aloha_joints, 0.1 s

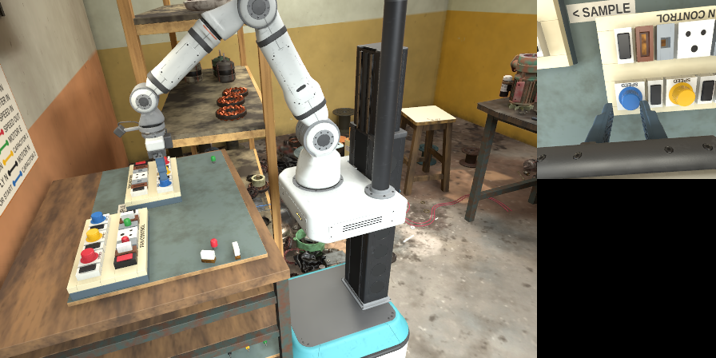R joints 5 18 109 0 53 -4, 534 -44 103, -1 0 -100, -2 -100 0, 36. Torso joints 434. Base. Camera 485 962 566, -23 -85 -47, -95 30 -7
[0.092, 0.318, 1.908, 0.002, 0.921, -0.070, 0.32, 0.434, 0.000, 0.000, 0.000]

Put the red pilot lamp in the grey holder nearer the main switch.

[0.007, 0.272, 1.938, 0.002, 0.937, 0.014, 0.28, 0.434, 0.000, 0.000, 0.000]
